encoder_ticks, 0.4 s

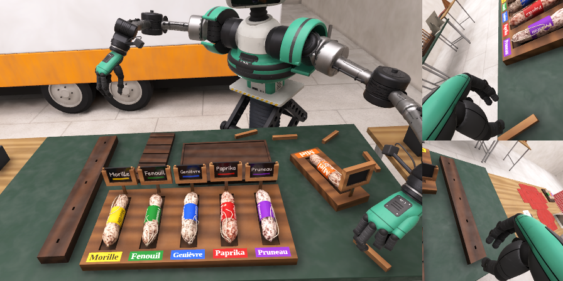R joints 108 57 -87 102 70 -75 48, 581 -228 1048, 0 -1 -100, 100 -2 0, 24, tips 15 27 124, 23 67 126, 6 66 125, -10 40 66, -22 39 60. L joints 46 79 -34 51 113 -68 -62, 466 651 901, 1 -1 -100, -92 38 -2, 33, tips 15 -23 124, 23 -71 126, 7 -71 125, -10 -40 66, -21 -39 60. Torso joints 233. Base. Camera 996 705 1485, -56 -60 -57, -70 71 -5
3276,2699,1057,3210,2848,1200,2597,24,15,27,124,23,67,126,6,66,125,-10,40,66,-22,39,60,2575,2948,1661,2623,3338,1270,1342,33,15,-23,124,23,-71,126,7,-71,125,-10,-40,66,-21,-39,60,233,0,0,2048

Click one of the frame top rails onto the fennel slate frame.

3276,2699,1057,3210,2847,1200,2597,24,15,27,124,23,67,126,6,66,125,-10,40,66,-21,39,60,2543,2942,1667,2561,3364,1282,1294,33,15,-23,124,23,-71,126,7,-72,125,-10,-40,66,-21,-39,60,233,0,0,2048
